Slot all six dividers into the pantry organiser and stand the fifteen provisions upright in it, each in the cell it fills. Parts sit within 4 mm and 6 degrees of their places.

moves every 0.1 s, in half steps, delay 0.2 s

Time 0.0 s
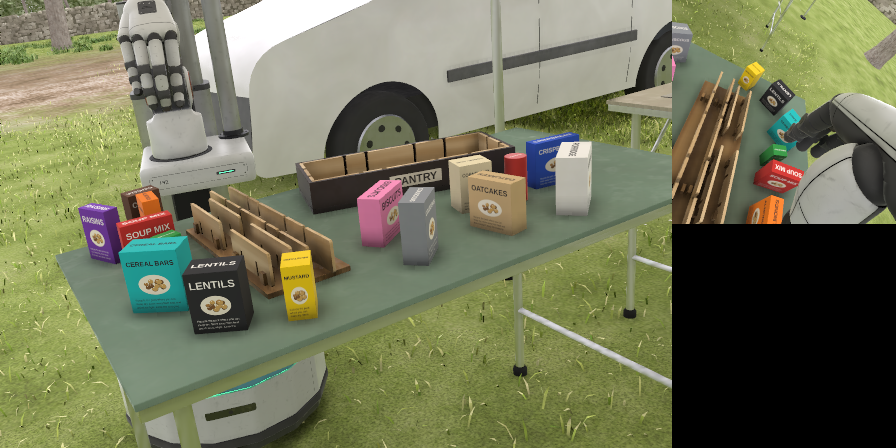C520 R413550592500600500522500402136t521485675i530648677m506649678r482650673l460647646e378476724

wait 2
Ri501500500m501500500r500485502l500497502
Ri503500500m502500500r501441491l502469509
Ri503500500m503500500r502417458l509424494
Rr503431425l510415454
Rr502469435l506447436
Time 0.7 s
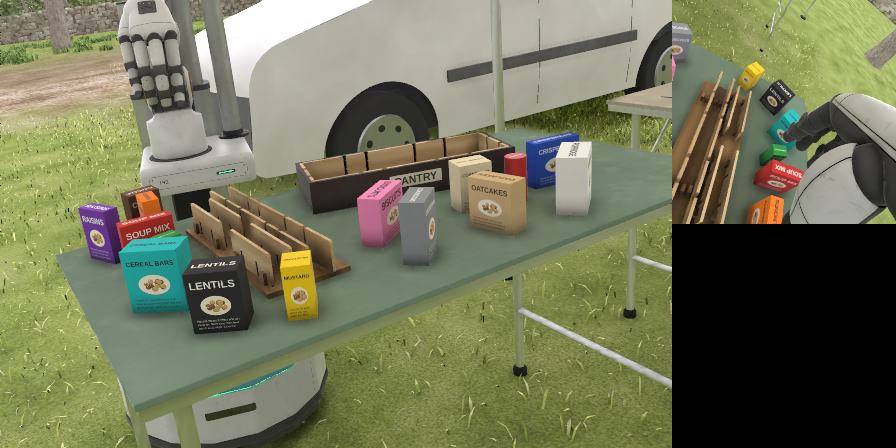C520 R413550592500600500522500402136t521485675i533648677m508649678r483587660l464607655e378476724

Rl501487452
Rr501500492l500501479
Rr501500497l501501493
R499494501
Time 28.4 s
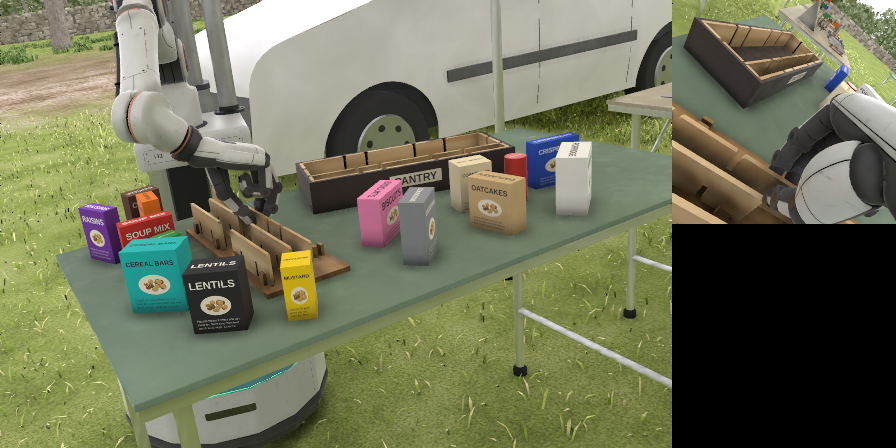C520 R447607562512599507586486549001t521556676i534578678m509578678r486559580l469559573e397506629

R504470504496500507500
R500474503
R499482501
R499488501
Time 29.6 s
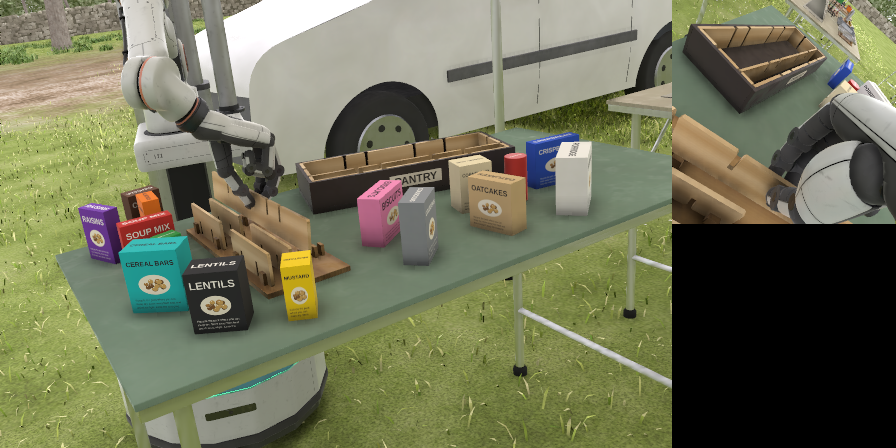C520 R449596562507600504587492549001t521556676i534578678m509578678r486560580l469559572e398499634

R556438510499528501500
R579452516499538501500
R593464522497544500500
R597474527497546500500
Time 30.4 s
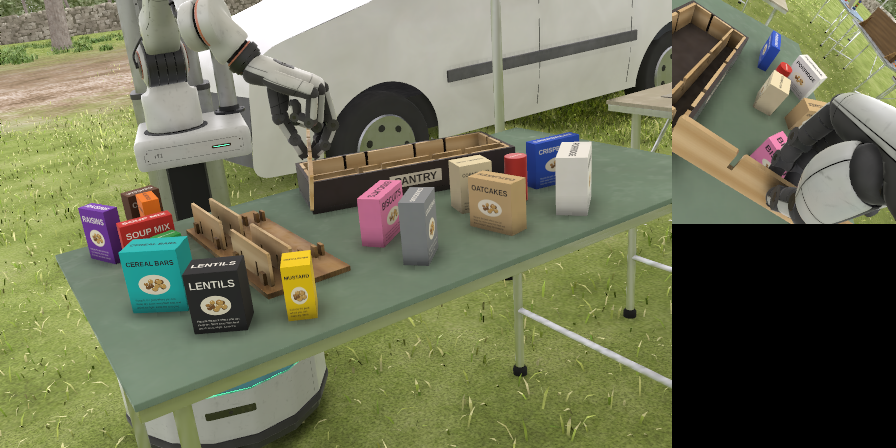C520 R482580570506600499600494497001t521556676i534578678m509578678r486560580l469559572e406478654

R576498554494540497500
R566498555496536498500
R557498554496532498500
R543496548496526498500
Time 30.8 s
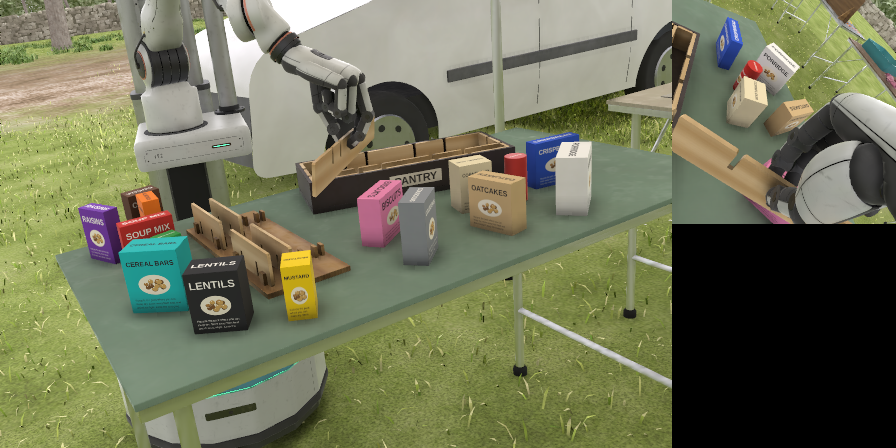C520 R499580581505600496594494467001t521556676i534578678m509578678r486560580l469559572e410472667

R536496546497524497500
R529496539497520497500
R523498533497516497500
R518498530499514499500
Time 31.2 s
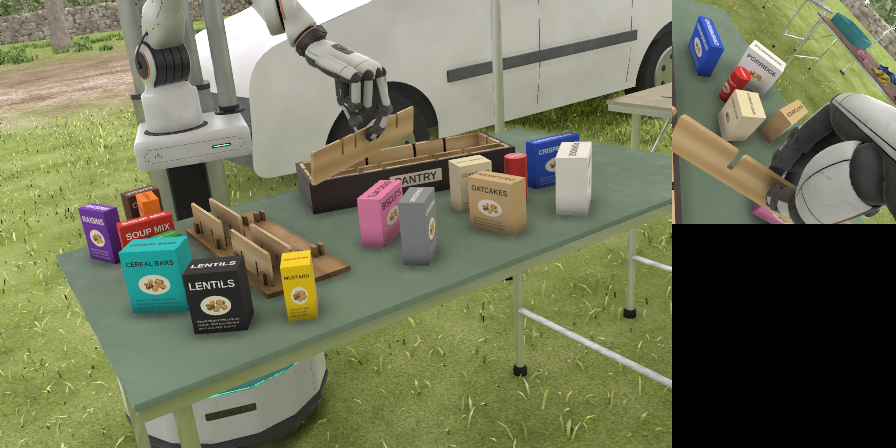C520 R507580591505600493586492450001t521556676i534578678m509578678r486560580l469559572e412468675

R515498530499512499500
R512496524499510499500
R509498521500508500500
R509498521500508500500
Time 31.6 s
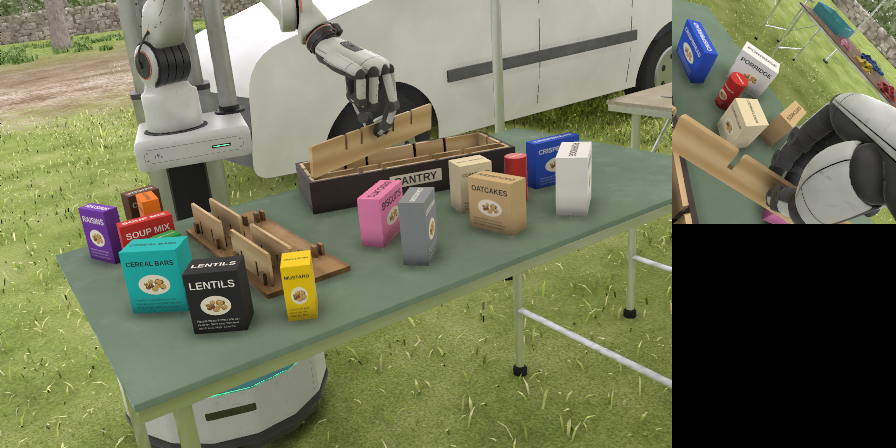C520 R511580596506599491581490442001t521556676i534578678m509578678r486560580l469559572e413467679

R508496520500508500500
R508496520499508499500
R507496519499508499500
R507498521500508500500
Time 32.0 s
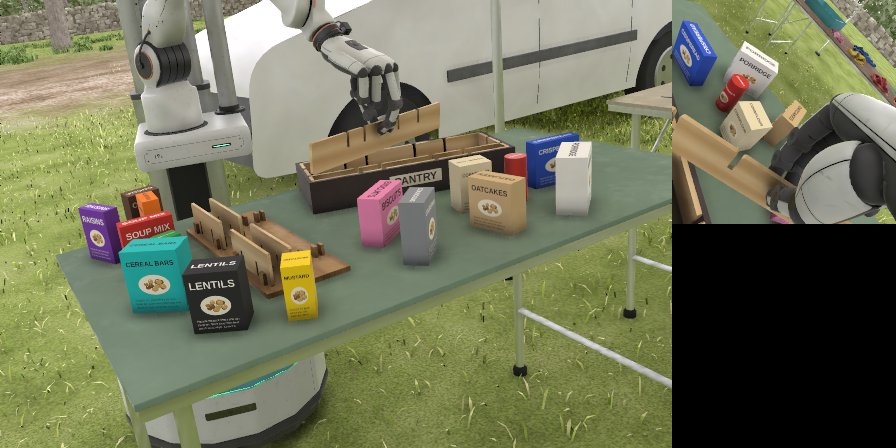C520 R514580600505599490577490437001t521556676i534578678m509578678r486560580l469559572e414466681

R507496521500510500500
R507498521500510500500
R508498523499510499500
R508498526499510499500
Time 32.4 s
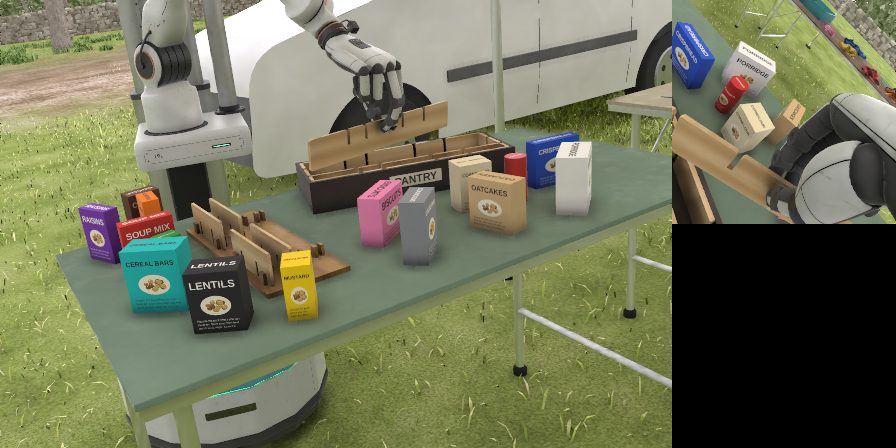C520 R516580605505599490573490432001t521556676i534578678m509578678r486560580l469559572e414466684

R508496531500512497500
R509498536500516497500
R512498544499518499500
R514498558499524499500t502520493m499489494r499501499
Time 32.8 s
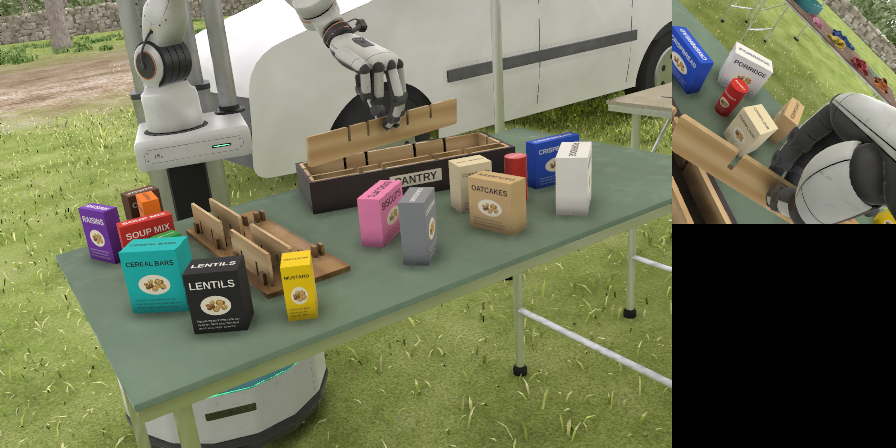C520 R518580611505599489566488425001t521556676i534578678m509578678r486560580l469559572e415465687

R514498573497530497500
R513498587497536497500
R510500595499540496500
R506510594499540496500
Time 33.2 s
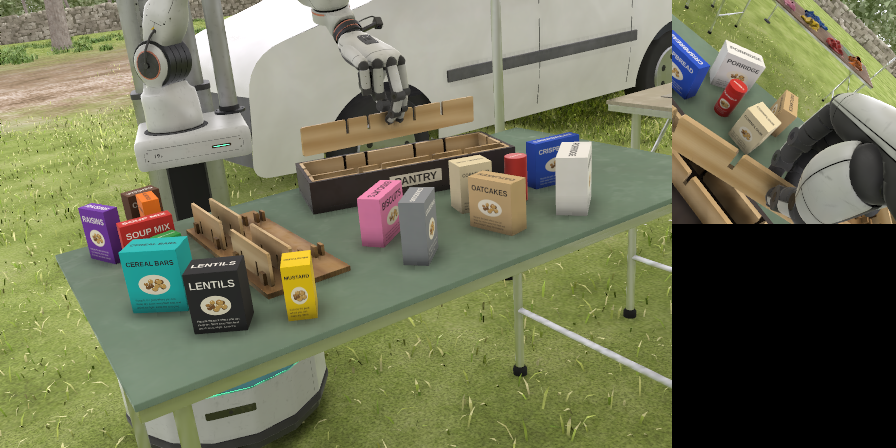C520 R521580626505599486547485413000t521556677i534578678m508577677r485561579l469560572e417465694

R504518579499534496500
R501520554499524499500
R498520530501514501500
R497512511
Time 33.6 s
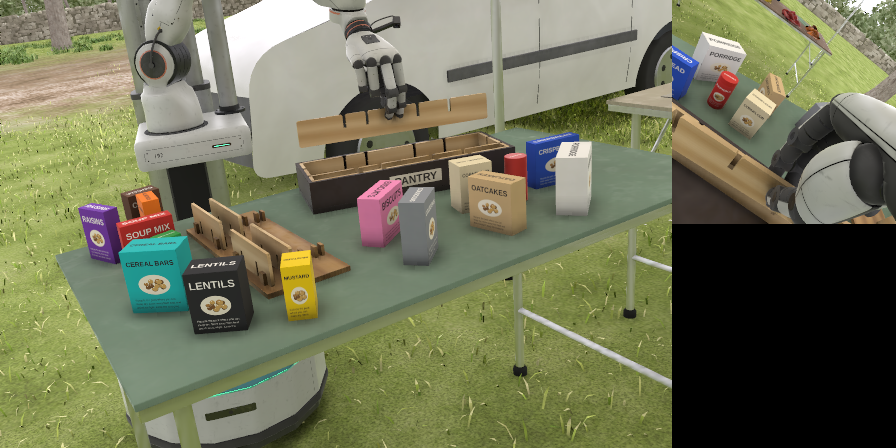C520 R523583642505598482523481405000t521556677i534578678m508577677r485561579l469560572e423467700

R497504503
hold
hold
hold
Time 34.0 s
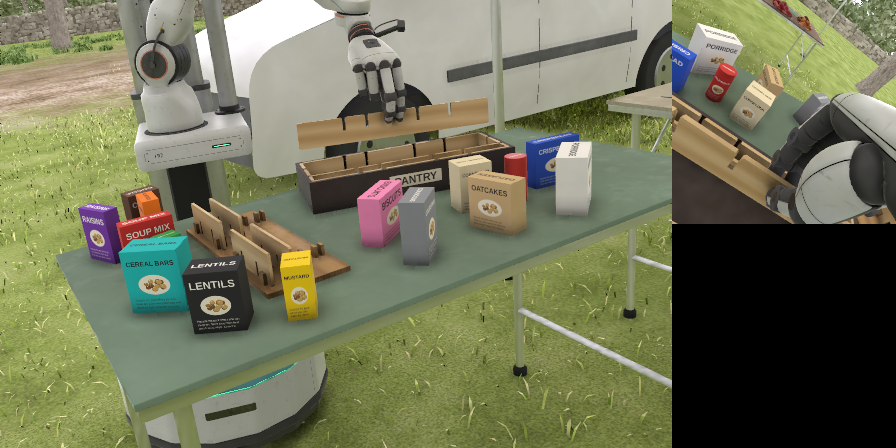C520 R523585644504598483521482404000t521556677i534578678m508577677r485561579l469560572e425467701

hold
R499498499
hold
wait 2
R497502500501500499500
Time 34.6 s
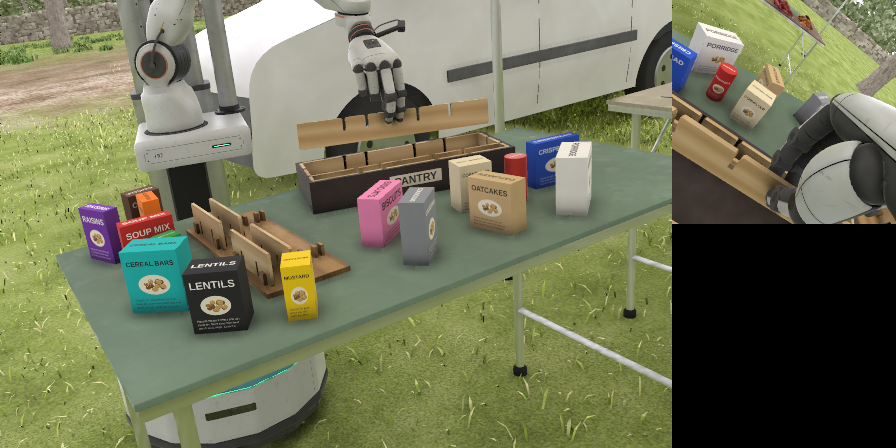C520 R523585644504598483521483404000t521556677i534578678m508577677r485561579l469560572e425468700

R499506499
R500514497504498499500
R500518497504498499500
R497522497504498499500
R499520499504498499500
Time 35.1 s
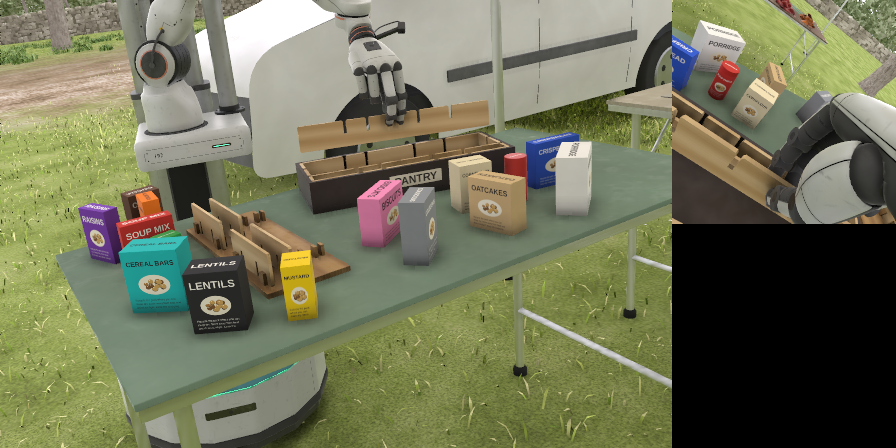C520 R523588643505599486522485404000t521556677i534578678m508577677r485561579l469560572e426468699

R499516499504498499500
R499510499
hold
hold
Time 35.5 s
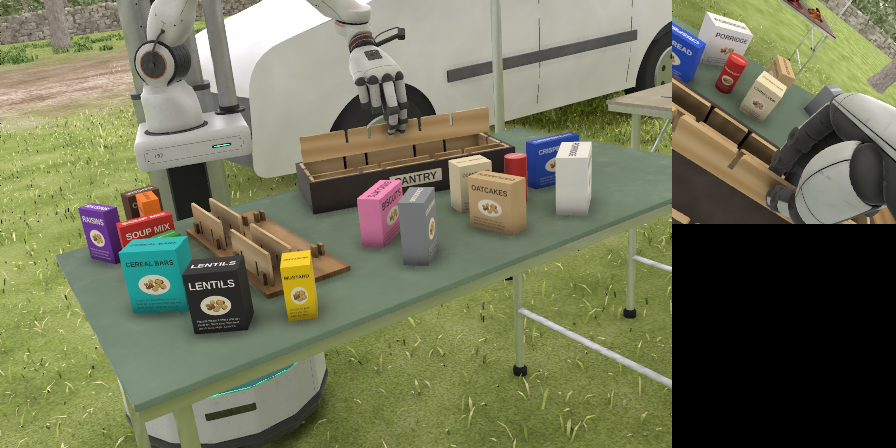C520 R523592643505599489523488403000t521556677i534578678m508577677r485561579l469560572e427469698

Ri498490496m500490496
hold
hold
R497498500
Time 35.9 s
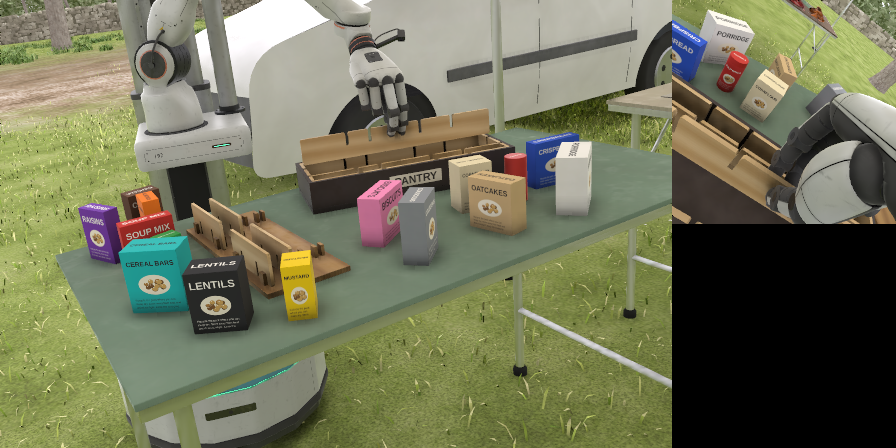C520 R523592643506599489523488403000t521556677i534578678m509577677r485561579l469560572e427469698

R497502500
R499506501
R499508501501500501500
R497510500
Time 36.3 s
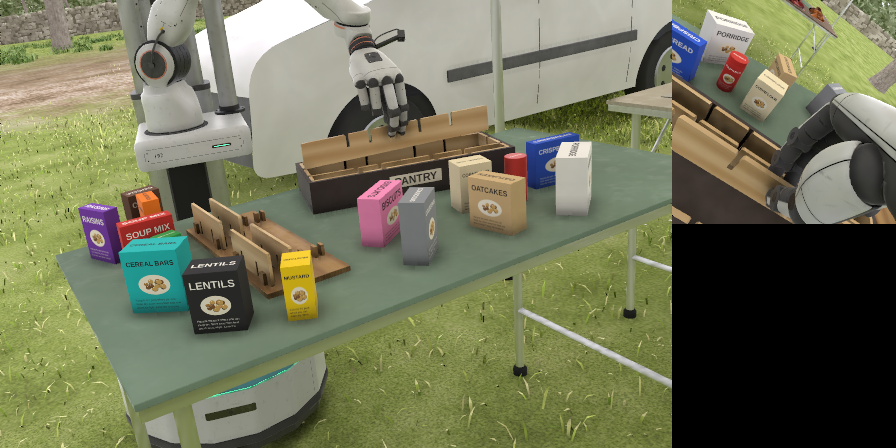C520 R523593643506599489523488403000t521556677i534577678m510577678r485561579l469560572e428469698

R497512500
R497510500
R497510500
hold
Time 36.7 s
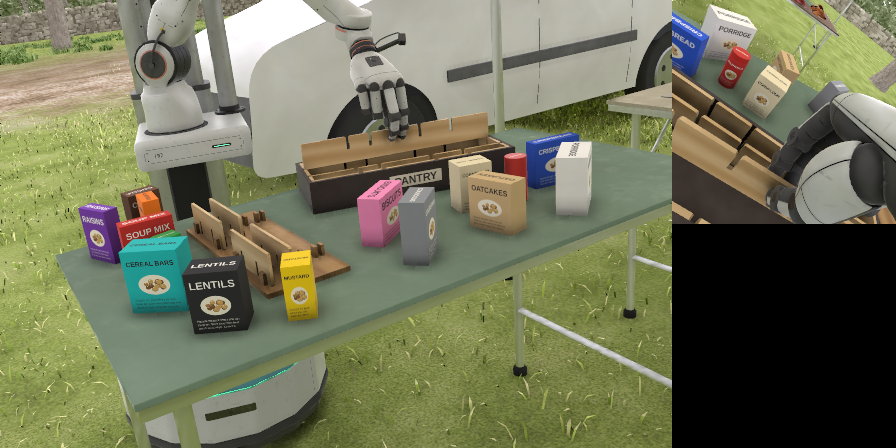C520 R523595643505599489523488403000t521556677i534577678m510577678r485561579l469560572e429470698

hold
R497506500
R497504500
R497496500
R497490500
R497488500
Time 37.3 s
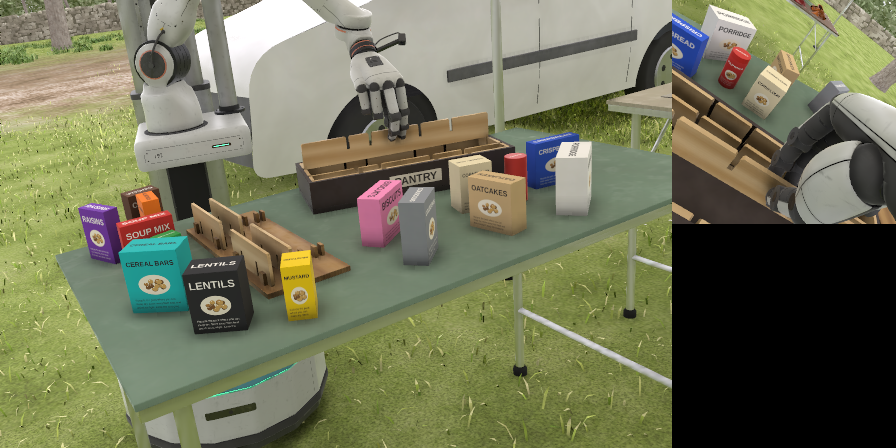C520 R523595643505599489523488403000t521556677i534577678m510577678r485561579l469560572e428470698

R499488501
R499492501
hold
hold
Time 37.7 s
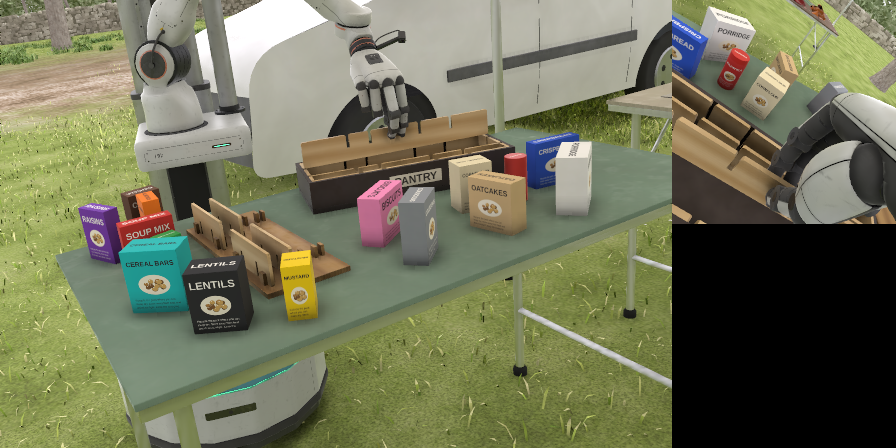C520 R523593643505599489523488403000t521556677i534577678m510578678r485561579l469560572e428469698

R497496500501502499500
hold
R499494499501504501500i498492497m498489494
hold
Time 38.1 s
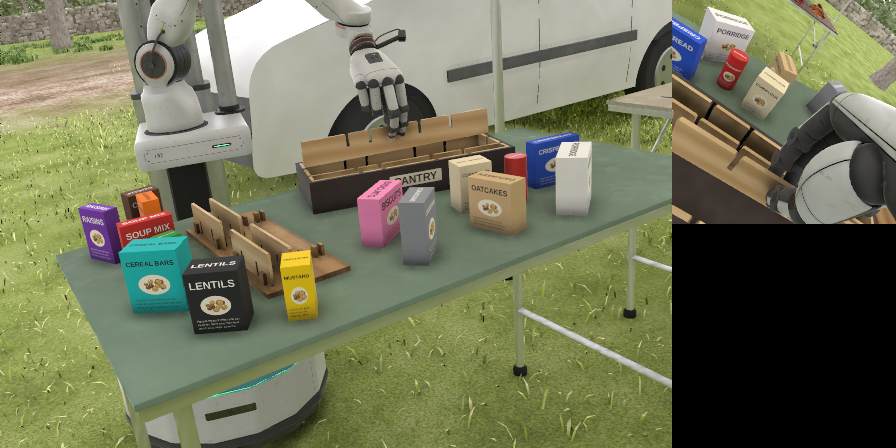C520 R523593643505599490522489403000t521556677i534577678m510578678r485561579l469560572e427469698

R499496501501504501500
R499496501
hold
R497498500
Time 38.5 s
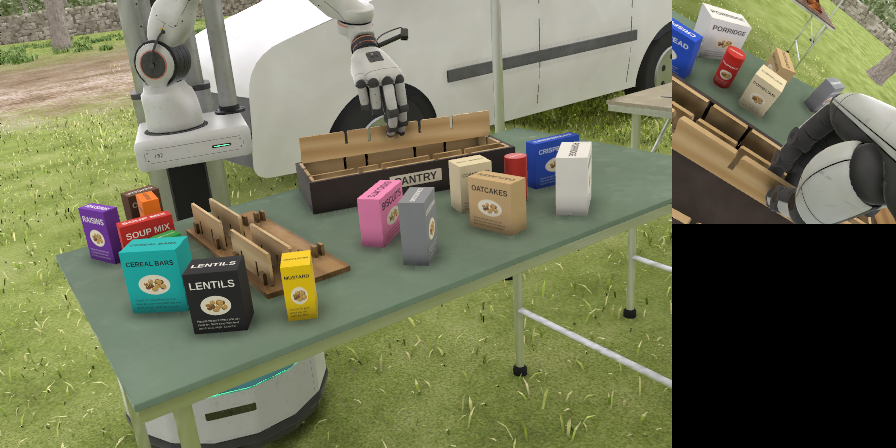C520 R523592643504599490520490402000t521556677i533578678m508577677r485561579l469560572e428470698

hold
hold
hold
R497498500501498499500
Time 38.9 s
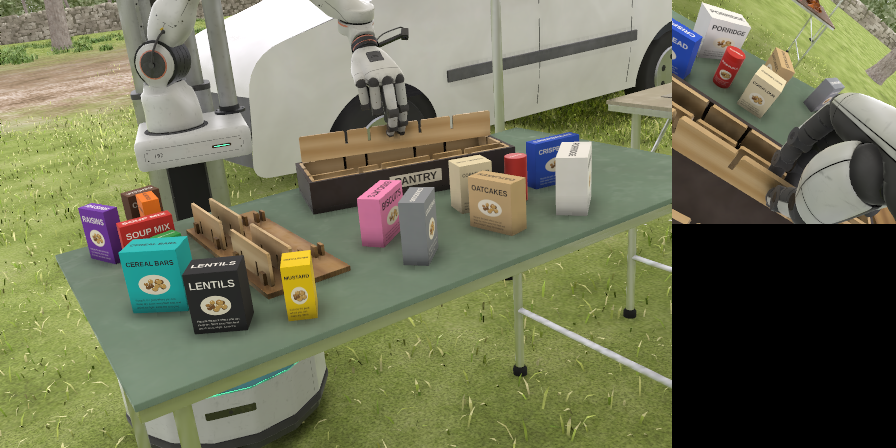C520 R523592643504599490520490402000t521556677i533578678m508577677r485561579l469560572e428470698

R497498500503496497500
R497498500503496497500
hold
R497496500501498499500
hold
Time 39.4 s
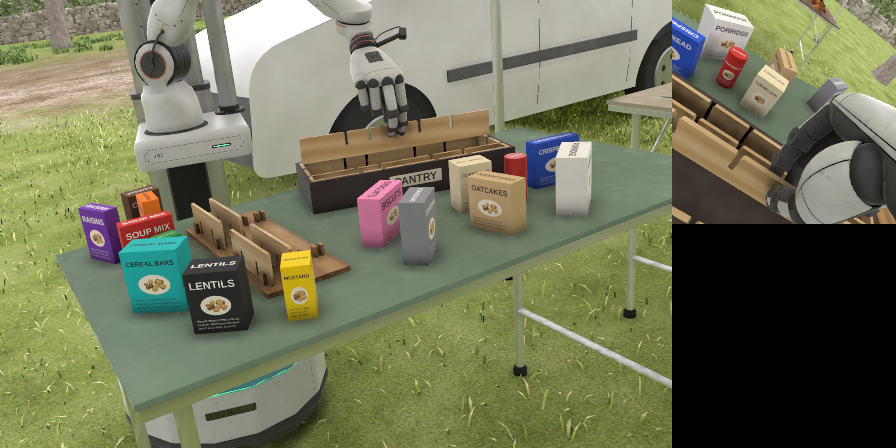C520 R523592643505600492522491403000t521556677i533578678m508577677r485561579l469560572e427469698

hold
hold
R500500500
R500502500
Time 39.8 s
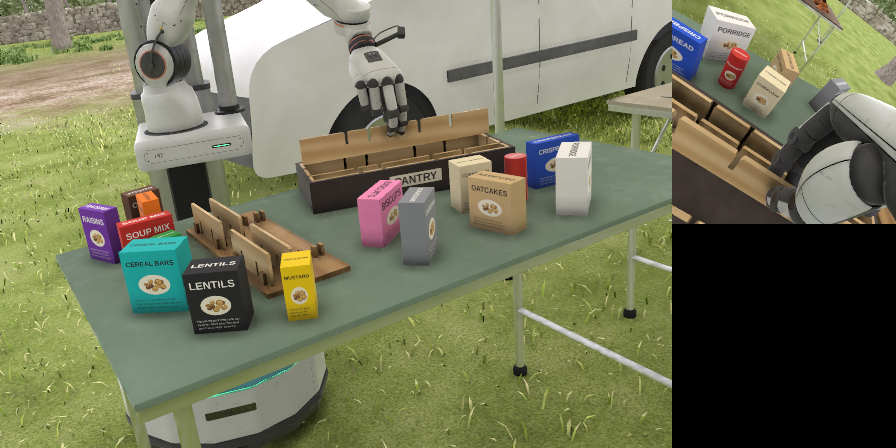C520 R523592643506600493523492403000t521556677i533578678m508577677r485561579l469560572e426469698

R499506501
R499508501
R499512501
R499512501
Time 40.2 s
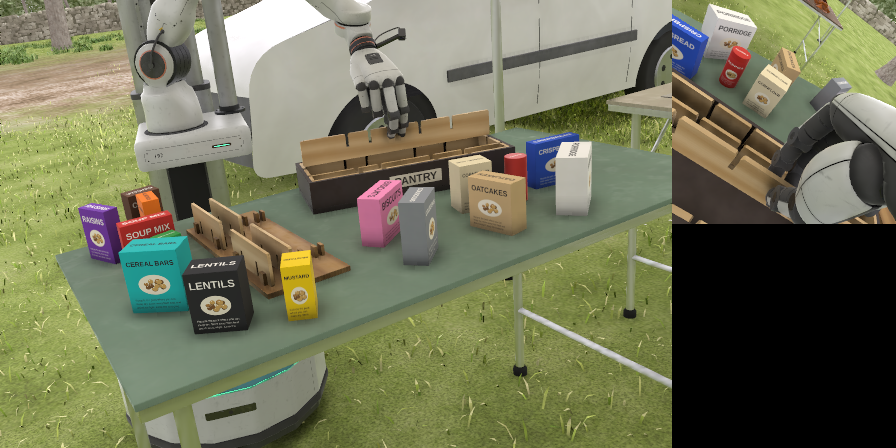C520 R523594643505600493523492403000t521556677i533578678m508577677r485561579l469560572e427470697

R497510500
R497504500
R497500500
hold
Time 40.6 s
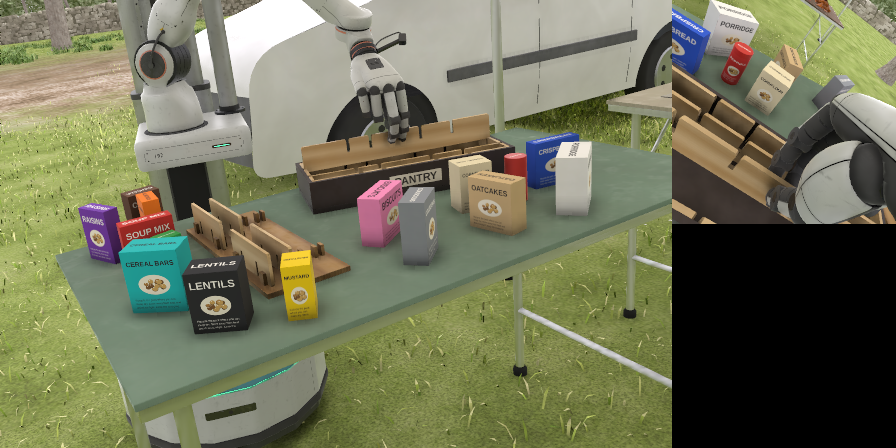C520 R523596643506600493522492403000t521556677i533578678m508577677r485561579l469560572e429470697

hold
R499496501
R499492501
R499486501
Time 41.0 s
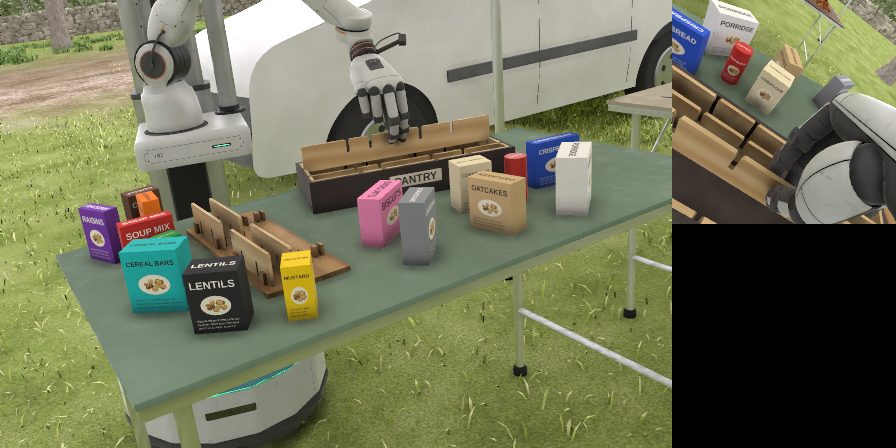C520 R523596643505600493523492403000t521556677i533578678m508577677r485561579l469560572e429470697

R497482500
R497480500
R499482499
R500484500
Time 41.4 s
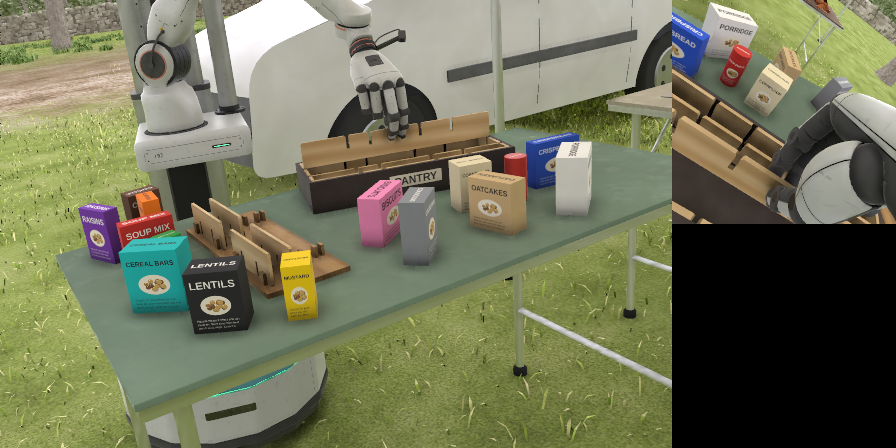C520 R523593643505600493523492403000t521556677i533578678m508577677r485561579l469560572e427469698

R499490501
R499494501
R497496500
hold
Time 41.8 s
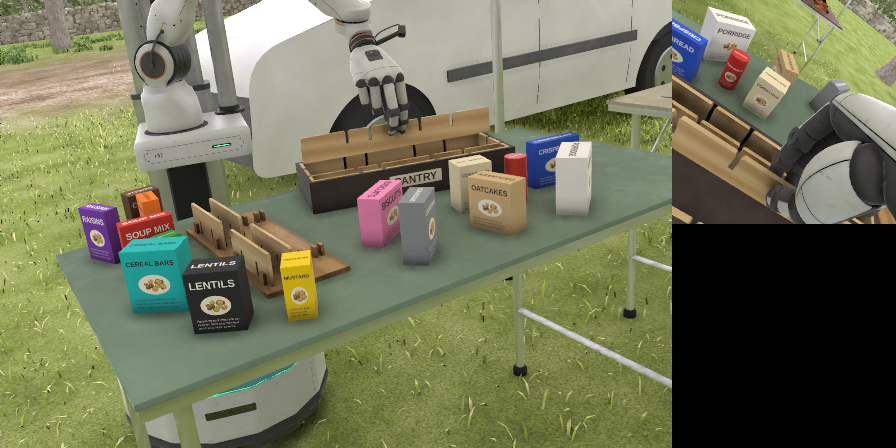C520 R524591643505600493522492403000t521556677i533578678m508577677r485561579l469560572e426469698

hold
R497500500
R497504500
R497510500
R497514500
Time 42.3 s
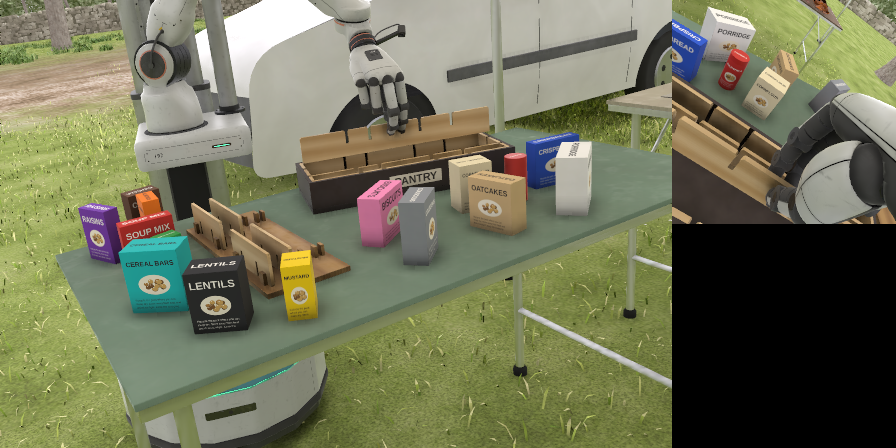C520 R523592643505600493523492403000t521556677i533578678m508577677r485561579l469560572e426469698

R499514501
R499514501
R497510500
R497506500
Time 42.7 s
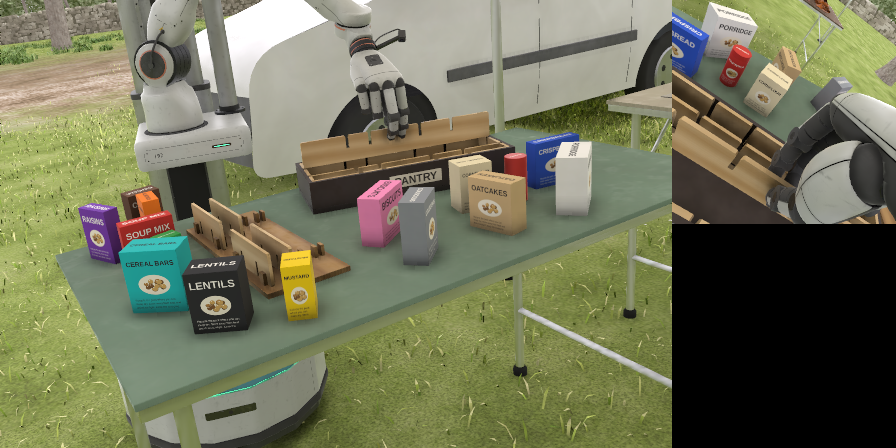C520 R523595643505600493523492403000t521556677i533578678m508577677r485561579l469560572e428470697

hold
hold
hold
R497500500
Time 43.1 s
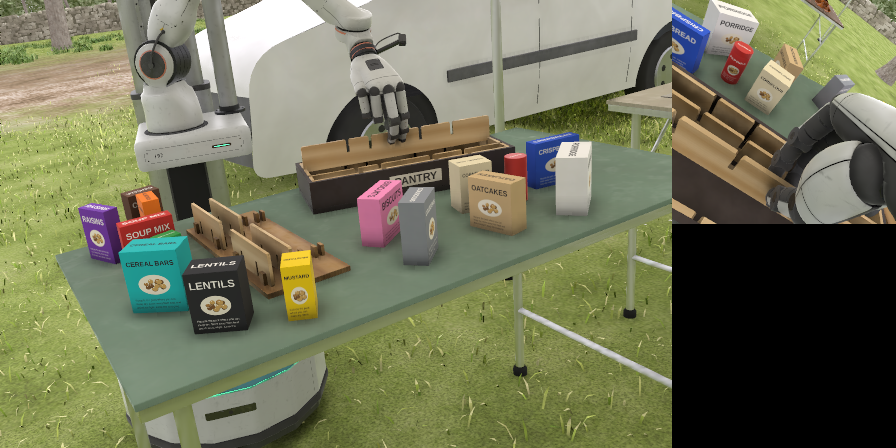C520 R523597643505600493523492403000t521556677i533578678m508577677r485561579l469560572e429470697

R497504500
R499510501
R499514501
R499518501
R497522500
